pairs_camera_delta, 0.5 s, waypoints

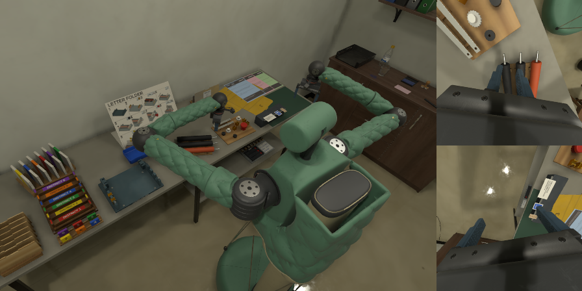R 530 -286 1641, -9 69 72, -92 -33 20, 110. L -11 -113 1662, -9 69 72, -14 70 -70, 29. Base. Camera 2052, 9 -68 -72

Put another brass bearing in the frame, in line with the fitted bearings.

R: position x=+0 y=+0 z=+0 rotation rx=+0.0 ry=+0.0 rz=+0.0 | L: position x=+109 y=-53 z=+90 rotation rx=-2.2 ry=+19.9 rz=+20.9
